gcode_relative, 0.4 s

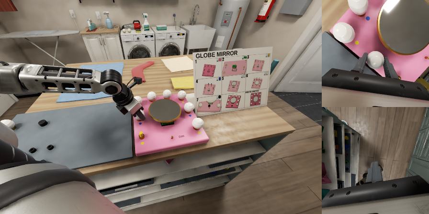R 270 -401 1012, 16 -9 -98, -50 -87 0, 0. L 395 299 960, 33 -12 -94, -34 -94 -1, 45. Base. Head 28 43. Camera 112 38 1351, 65 34 -68, 47 -88 0

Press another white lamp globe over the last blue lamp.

T2 G91 G1 X-0.6 Y0.4 Z-5.1 A0.0 B0.0 C0.0 S35.1
